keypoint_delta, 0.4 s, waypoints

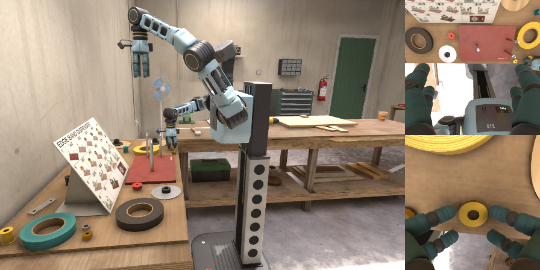R -190 478 1456, 1 100 0, -27 0 96, 37, tips 19 -26 111, 19 26 111, -19 26 111, -19 -26 111. L -255 20 1055, 0 100 0, -13 0 99, 112, tips 19 66 131, 19 -66 131, -19 -66 131, -19 66 131. Base. Camera 1322, 0 26 97, 100 -2 0

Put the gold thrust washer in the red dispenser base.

R500520500498499504501499495t500500500i500500500m500500500r500500500 L500500500 B501500500
